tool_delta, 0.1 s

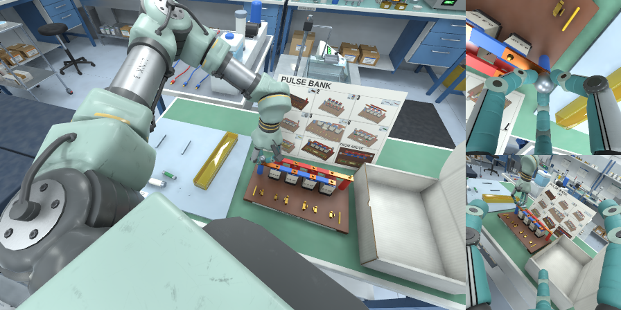R 374 302 -49, -33 12 94, 94 11 32, 142, tips 0 -82 147, 71 41 147, -71 41 147. L 101 528 408, 0 100 0, -72 0 -69, 20, tips 0 19 146, 15 -8 146, -17 -10 146. Base. Head 39 51. Camera 633, 0 78 63, 100 0 0

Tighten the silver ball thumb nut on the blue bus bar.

R500500500500500500500 L499501499500500462501t500502500i501499500m498499500 B500500500
